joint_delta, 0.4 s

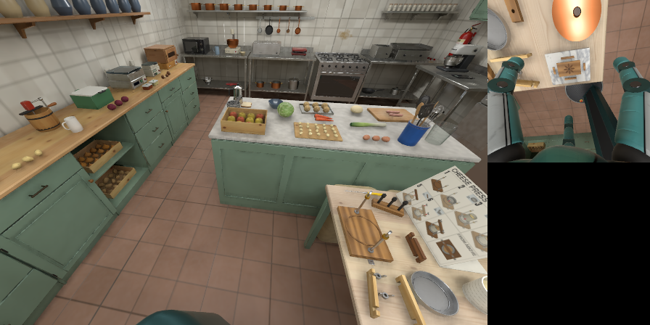R joints 53 41 85 31 -95 139, 446 -394 1084, 3 -3 -100, -100 2 -3, 148, tips 0 -84 153, 73 42 153, -73 42 153. Torso joints 787. Base. Head 46 41. Camera 86 60 1690, 52 54 -66, 72 -70 0

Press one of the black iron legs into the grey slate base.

R499500499499500500500 B608502523
